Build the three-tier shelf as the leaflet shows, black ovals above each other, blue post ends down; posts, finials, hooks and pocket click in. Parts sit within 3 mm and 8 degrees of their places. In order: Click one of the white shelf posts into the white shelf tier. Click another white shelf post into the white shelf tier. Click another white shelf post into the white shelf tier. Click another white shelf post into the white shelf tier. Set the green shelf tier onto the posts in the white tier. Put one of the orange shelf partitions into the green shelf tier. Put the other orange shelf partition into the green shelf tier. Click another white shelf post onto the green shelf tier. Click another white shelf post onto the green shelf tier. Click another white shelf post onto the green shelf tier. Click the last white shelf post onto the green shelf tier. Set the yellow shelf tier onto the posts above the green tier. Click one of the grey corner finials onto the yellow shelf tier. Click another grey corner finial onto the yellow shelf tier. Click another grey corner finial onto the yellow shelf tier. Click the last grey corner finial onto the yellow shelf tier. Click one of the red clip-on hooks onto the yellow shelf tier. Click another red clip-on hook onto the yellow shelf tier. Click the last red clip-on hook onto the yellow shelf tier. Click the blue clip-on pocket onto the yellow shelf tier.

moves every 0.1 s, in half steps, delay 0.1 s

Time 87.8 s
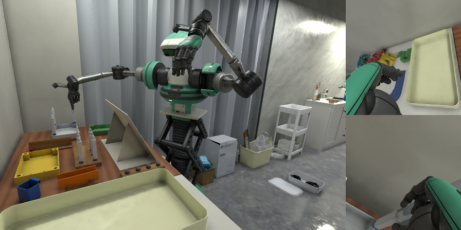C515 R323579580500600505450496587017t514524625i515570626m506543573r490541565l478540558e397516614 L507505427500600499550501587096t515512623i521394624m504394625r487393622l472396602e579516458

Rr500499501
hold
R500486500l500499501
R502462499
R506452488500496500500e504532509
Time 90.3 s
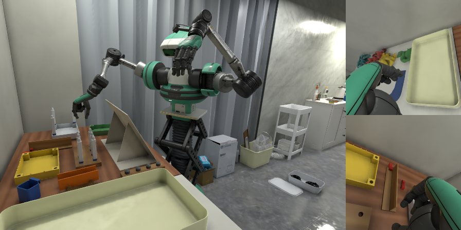C515 R378574500499600501402499480017t514524625i515570626m506543574r490540566l479539560e397490584 L507505427500600499550501587096t515512623i521394624m504394625r487393622l472396602e579516458

R578510427499462498500e507496447
R566518440499466498500
R543528461499472498500
R521526481497482499500
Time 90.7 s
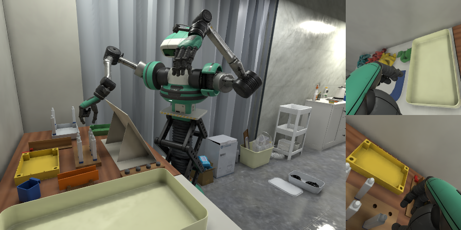C515 R392576488499600501409500458017t514524625i515570626m506543574r490540566l479539560e399488573 L508505427500600499550501587096t515512623i521394624m504394625r487393622l472396602e579517458

R508516494
hold
hold
hold
R497508499502500499500
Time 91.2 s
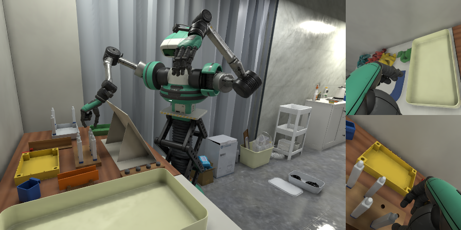C515 R395580486500600500413500451017t514524625i515570626m506543574r490540566l479539560e399489570 L507505427500600499550501587096t515512623i521394624m504394625r487393622l472396602e579517458

R494520499503500498500
R494528499
R497524499
R500516500
